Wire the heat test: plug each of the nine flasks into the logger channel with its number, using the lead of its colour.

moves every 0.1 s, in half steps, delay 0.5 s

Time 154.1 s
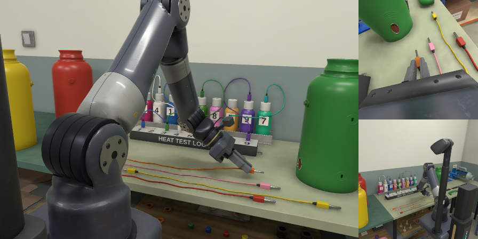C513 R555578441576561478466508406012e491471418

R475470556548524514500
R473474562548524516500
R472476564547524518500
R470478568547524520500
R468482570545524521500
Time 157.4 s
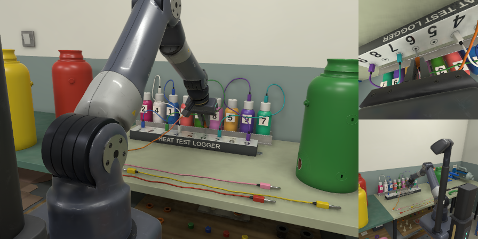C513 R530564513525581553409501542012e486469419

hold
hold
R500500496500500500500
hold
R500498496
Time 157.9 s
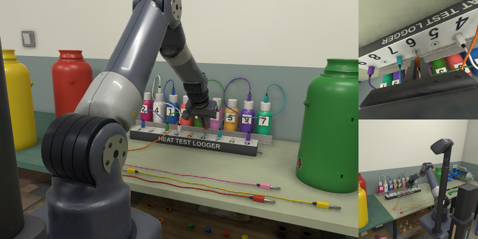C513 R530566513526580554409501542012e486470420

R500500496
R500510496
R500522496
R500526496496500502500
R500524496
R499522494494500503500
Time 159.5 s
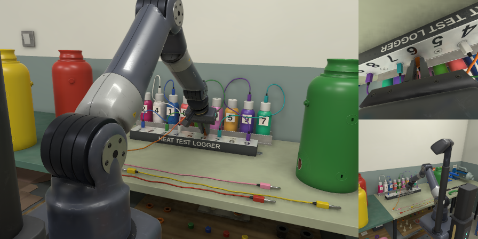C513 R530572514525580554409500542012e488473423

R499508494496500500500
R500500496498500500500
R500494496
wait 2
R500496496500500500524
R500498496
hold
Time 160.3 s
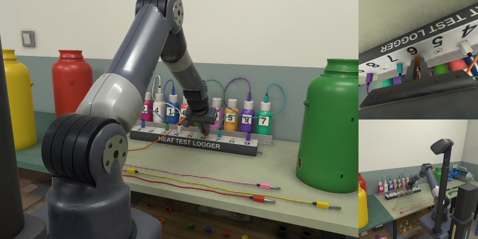C513 R530572514525580554409500542012e487473422

R500498496
R497488488
R489476477
R473464465499506508500
R456462455496514519500
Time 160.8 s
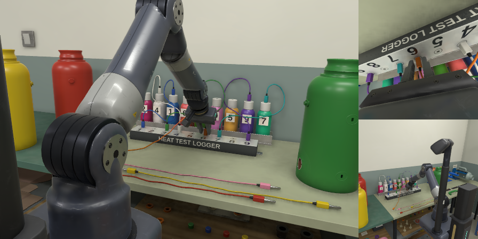C513 R530572513525580554409500542027e487473422

R436466456494522533500
R418474458491528543500
R400482460486528548500
R391486463484524548500
R383492466480520549500
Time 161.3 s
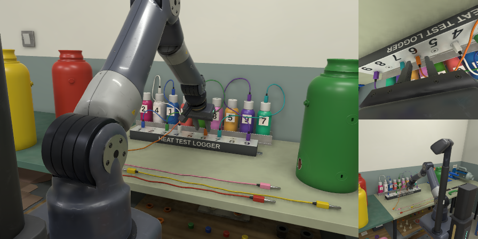C513 R526567508524582553411497545036e485468418

R379496467478518547500
R375502469475516545500
R375504471473514544500
R376510473469512542500
R376512473467510542500
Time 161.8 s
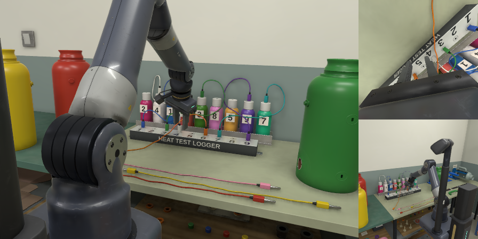C513 R501561497499592540431470566036e478460410

R378518475463508541500
R384522476461508539500
R395526479458508537500
R403526482458508535500
R420528486464506531500
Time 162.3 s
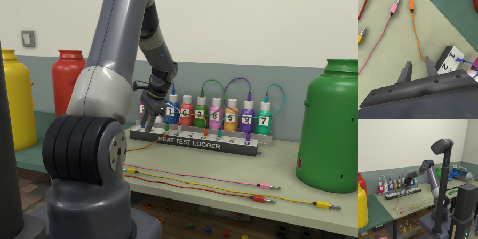C513 R468563489466592519455466582036e472460411

R434528486469504524500
R450528486476500515500
R460526489485496508500
R473520491493496505500
R485514494496496502500
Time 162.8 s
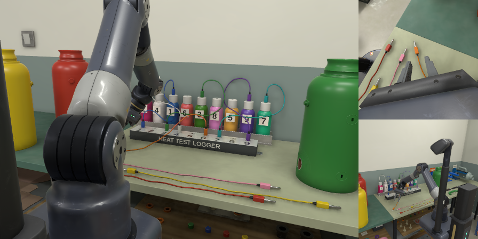C513 R439569484437577491470487594036e468469424

R496506497
hold
R500498498
hold
hold
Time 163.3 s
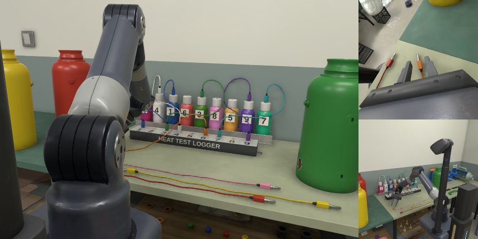C513 R427576482430568478470500595036e464479433

R502498498
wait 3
R503510496500500500487
R505520493500498500500
R503526494
R501526496
R500520496
R500510498
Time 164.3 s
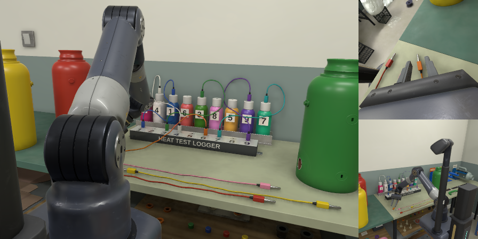C513 R427577481430567477469500595036e464480434

R502504498
hold
hold
R500498498500500500477
hold
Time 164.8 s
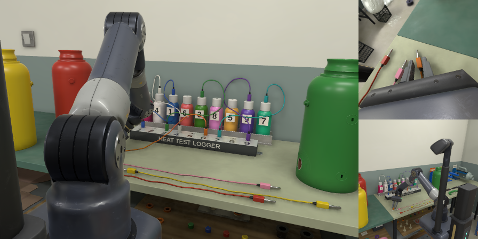C513 R427583481430567476468500595023e464483437

hold
hold
hold
hold
R502486500502500502500
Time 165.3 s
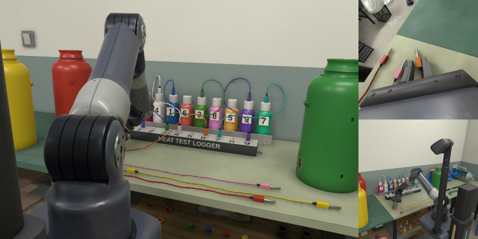C513 R427584481430567476468500595018e464484437

R504468501504500501500
R509440505510500499500
R515416510520500496500
R524402517529496492500
R531400524537490487500
R540402531542486483500
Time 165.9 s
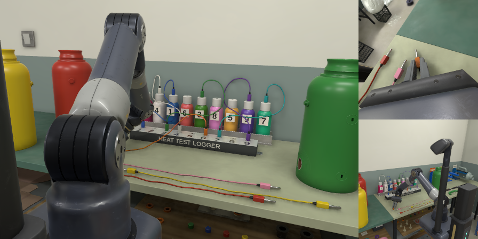C513 R427583481430567477468499595012e464483437

R547410536544486480500
R554418544545486476500
R561428549545486474500
R569438556543486472500
R578446563539486471500
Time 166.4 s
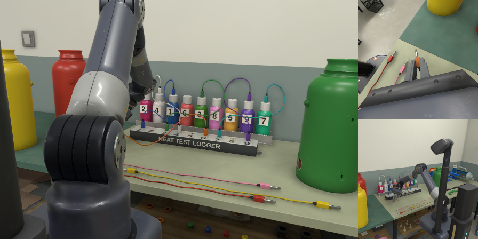C513 R432562485435575490464481592012e465468423

R585456568536488469500
R588466572534488468500
R594472575530488466500
R596478577528490466500
R596484577526490465500
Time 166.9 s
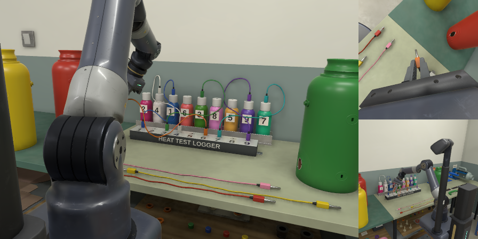C513 R448541498453587516445457572012e466459411

R596488579524488463500
R595494579524488463500
R595496579522488463500
R588498576519488461500
R582500572517488460500
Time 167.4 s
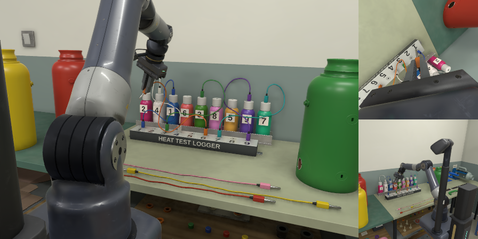C513 R472531518477589538425459552012e470462415

R568502564516488464500
R555502556512490470500
R540502547511494478500
R529502539510496487500
R517502524507498493500
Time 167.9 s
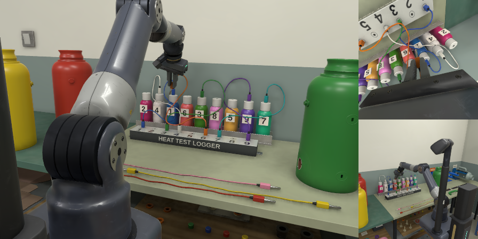C513 R498529539502584554409480535012e476473426

R508500515
hold
R500500500
hold
hold
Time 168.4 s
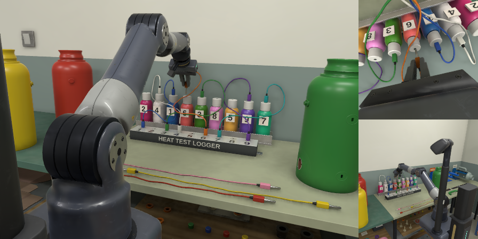C513 R512530554517575564404500527012e479485435

hold
hold
hold
hold
hold
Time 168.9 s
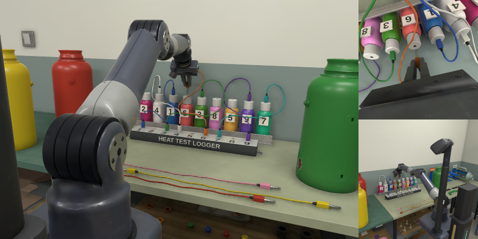C513 R513530556518574565404500526012e480487437

R501498496
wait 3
R500500496502500500500
R501506496
R501508496
R502514498
R500514498
R500516496
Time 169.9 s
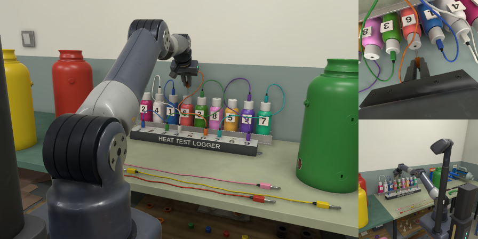C513 R513530556518574565404500526012e480487437

R500510496
hold
R502498498
hold
R502500498
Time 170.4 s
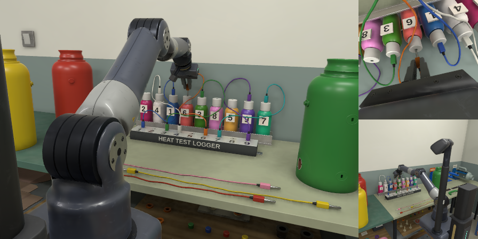C513 R513533556518573566404500526012e480486436

R502510498
R502522498
R502526498496500500500
R502526498
R501526496496500500500
R501528496
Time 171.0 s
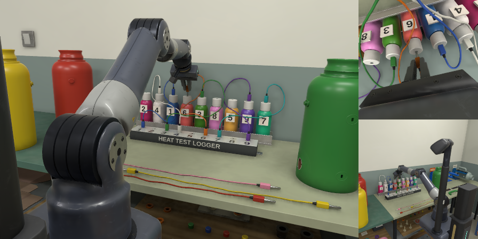C513 R513535556518573566404500526012e480486436

R501528496
R501526496
R501534496492500503500
R501538496
R501540496
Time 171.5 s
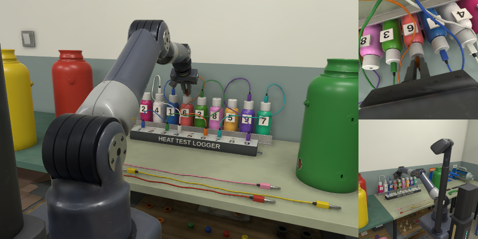C513 R513539556518574565403500526012e480488437

hold
hold
R502524498494502503500
R502508498496502500500
R502500498498500500500
R502494498500500500500
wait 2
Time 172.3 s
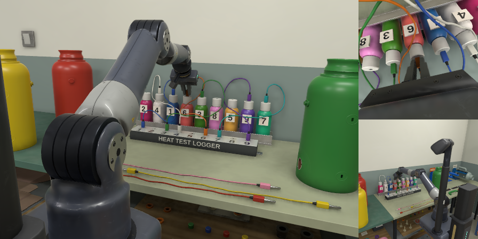C513 R513539556518573566403500526012e480488437

R502496498500500500524
R502498498
hold
R500498496
R497488488
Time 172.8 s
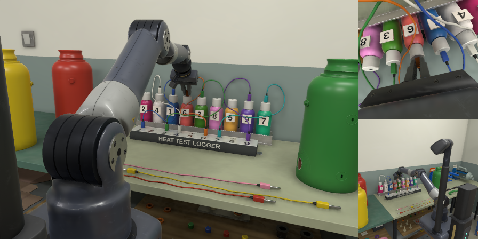C513 R513539556518573565404500526012e480487437

R495478476
R496468454495496491500
R502464433489492479500
R510470422482488468500
R522482417475484461500
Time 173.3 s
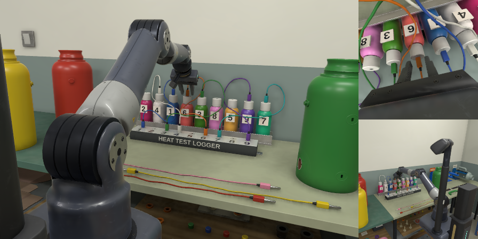C513 R513539555518574565404500526036e480487437

R529492412470482457500
R534496403468482458500
R540498398469484462500
R542502398467486464500
R545506394465486464500
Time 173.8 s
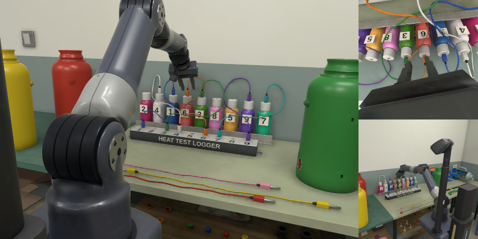C513 R514532540527576560404520519036e477473427

R545508394466486468500
R549512391464486468500
R547516391462488470500
R547520393462488472500
R549522393461488475500
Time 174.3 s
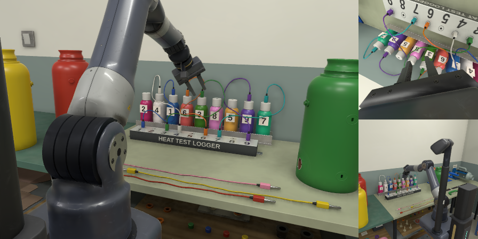C513 R523532514548577543417555493036e474461413

R547526395459488477500
R548530397459490479500
R546534400457488481500
R546538400456488483500
R543540406456488485500
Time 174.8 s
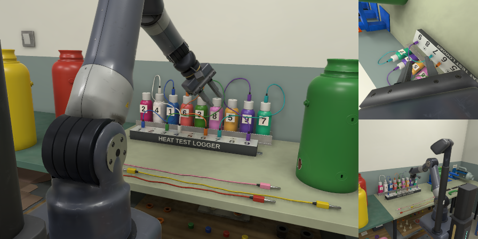C513 R536536485564573525438568461036e473455402

R541544410454486488500
R541550410452486490500
R540554414453486492500
R537558423453486496500
R532560432458486499500
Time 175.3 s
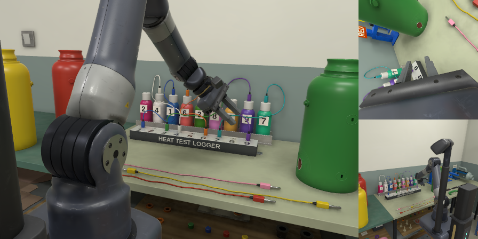C513 R548546458575566505456556430036e476453397

R527562440464490502500
R522560449474496503500
R515552462482502504500
R510542470491504505500
R506528483495504505500
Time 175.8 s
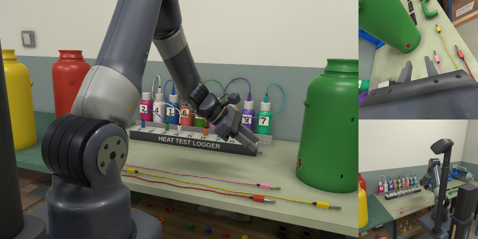C513 R560562434580558487472518406036e487458403

R503518490
hold
hold
R500498498
hold
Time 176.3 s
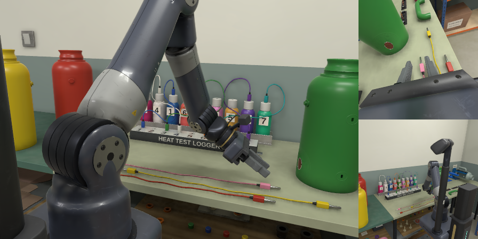C513 R564574425578559478472502404036e494465408

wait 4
R498500502
hold
R500500500
hold
hold
R498514500498504500487
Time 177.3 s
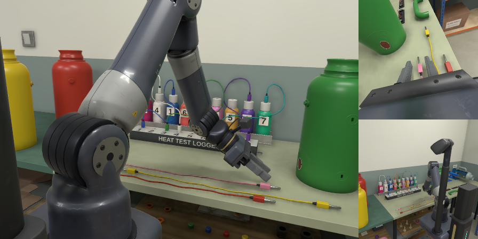C513 R564576424578559477471501404036e496466409

R497528504498508500500
R499532504
R500528500
R500520498
R500512498
hold
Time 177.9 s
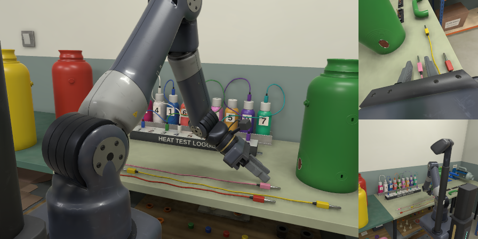C513 R564579425577559475468500405025e497469412

hold
R498500498500500500477
hold
hold
R500498500
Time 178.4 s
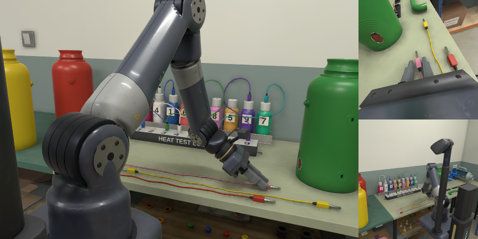C513 R564584425577559474468500405023e499472415

hold
hold
hold
R500488498
R500476502502502500500
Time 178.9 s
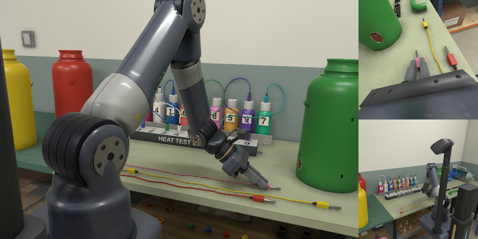C513 R564584425577559474468500405012e499472415

R498458512514506498500
R495446525528512497500
R494446533540522499500
R495454539547528502500
R493460543549528504500
R492462547549528506500
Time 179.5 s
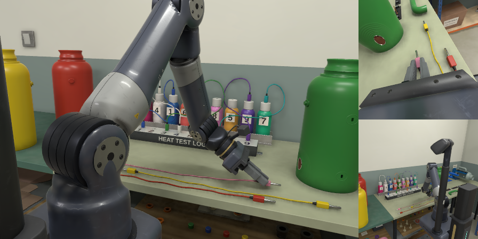C513 R564579426576559475466504406012e497469412

R491468554549528508500
R489472560550528510500
R488474566550528512500
R489476570550528514500
R489478574548528514500
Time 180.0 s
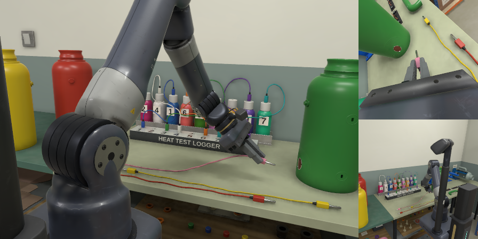C513 R562568436571568483447537423012e491462406

R489482574548526516500
R488486578549526518500
R488490580547526520500
R488494582545528521500
R490496580545528523500
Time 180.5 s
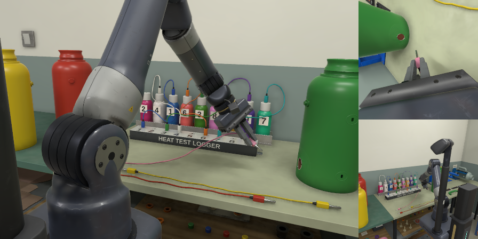C513 R559561454561579500426557463012e488458402

R491498576543528525500
R495500573541530525500
R495506569540530527500
R496508561537528526500
R498508551533526524500
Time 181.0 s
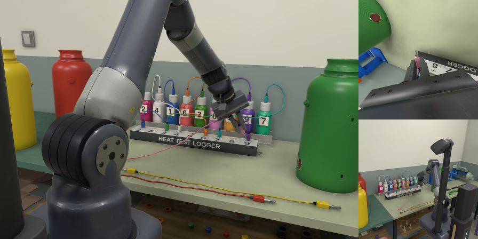C513 R556558476549584522413548508012e488460405

R501510542527522521500
R505514538520516516500
R504516532513510510500
R505514522507506505500
R503508512502502502500
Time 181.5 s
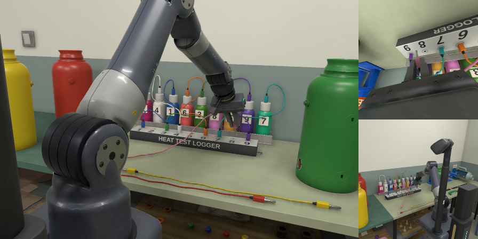C513 R555559495538583542413517545012e492466411

R502504504
hold
hold
hold
hold
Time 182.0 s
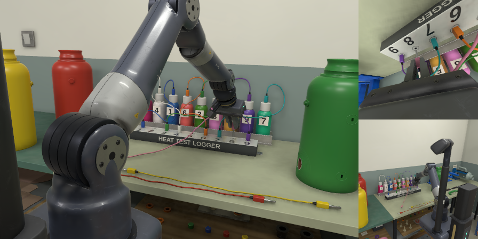C513 R556563503534581548418500557012e496471416

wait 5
R500496498
hold
hold
hold
R502500498
R502502498
R502508498502500500500
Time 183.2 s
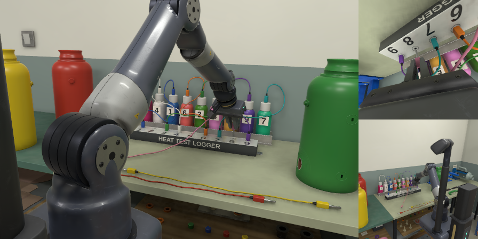C513 R556563504533581549417500556012e496472416

R500512498
R500514498
R500514498
R500510498
R500504498
hold
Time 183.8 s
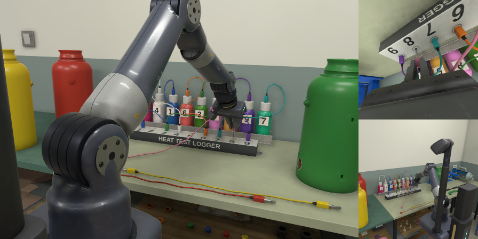C513 R556565504534580549417500556012e497472417

hold
R500510498
R500522498
R500526498498500500500
R500524498496500502500
R500524496
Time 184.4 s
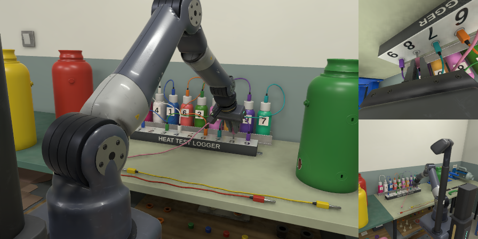C513 R556567504533580549417500556012e497474417

R500528496496500502500
R500530496
R500530496
R500528496
R500530496494500503500
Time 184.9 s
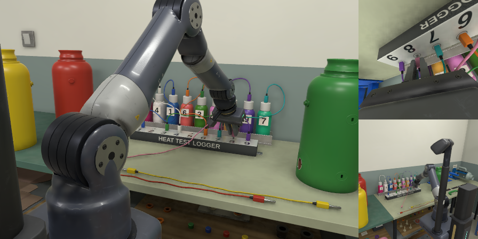C513 R556570504533580549417500556012e498475419

hold
hold
hold
R500518496496500502500
R500508496498500502500
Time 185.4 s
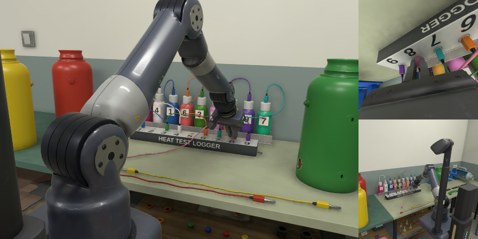C513 R556572504533580549417500556012e499476419

R500500498498500500500
R500496498500500500500
R500494498
hold
hold
R500496498500500500524
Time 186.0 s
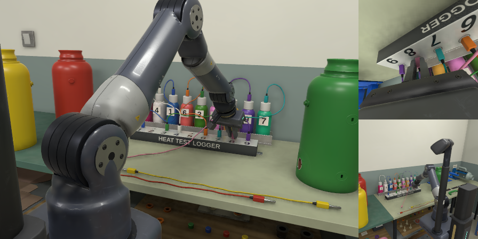C513 R556572504534580550417500556012e498476419

R500498498
R500500496
R500500496
R495490489
R485476480500502502500
R466466466499506508500
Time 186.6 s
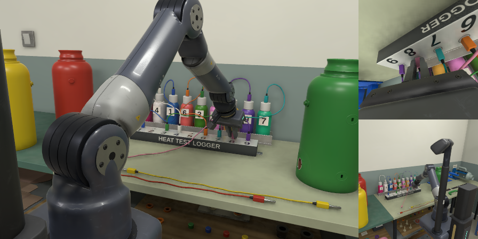C513 R556572504534580549417500556015e498476419

R446460456496510519500
R424464453492516533500
R406474457489520544500
R390484461488520546500
R380488461484518546500
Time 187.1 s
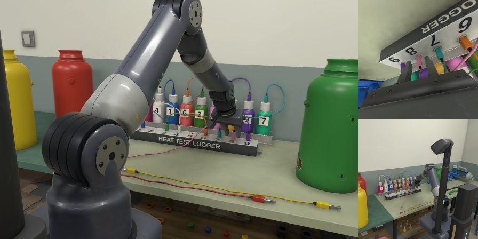C513 R555570502533580549417500556036e497473417

R376494463479514545500
R375498465479510543500
R373502467477508543500
R371504468473508544500
R373510469471506542500
